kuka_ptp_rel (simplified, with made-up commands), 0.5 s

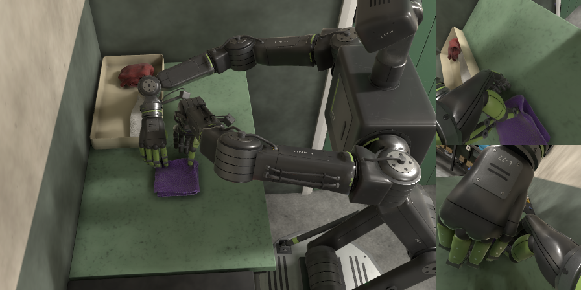R joints 72 24 -79 49 130 -71 -82, 557 -72 890, -10 29 -95, -6 95 30, 4, tips 16 29 124, 22 48 125, 3 48 126, -13 47 122, -28 49 110. L joints 98 -2 -116 75 103 -48 -18, 480 -97 893, 13 33 -94, -6 95 32, 50, tips 15 -14 124, 21 -79 125, 4 -80 125, -13 -79 122, -28 -81 109. Torso joints 427. Base. Camera 402 836 1959, 0 -68 -74, -100 0 0

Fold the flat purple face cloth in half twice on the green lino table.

R: GRIP(0.0)
L: PTP_REL {A1 0.45, A2 0.18, A3 0.29, A4 0.46, A5 0.07, A6 -0.32, A7 0.25}
L: GRIP(50.5)
L: SET_middle({middle_x -0.1, middle_y 0.9, middle_z 0.2})
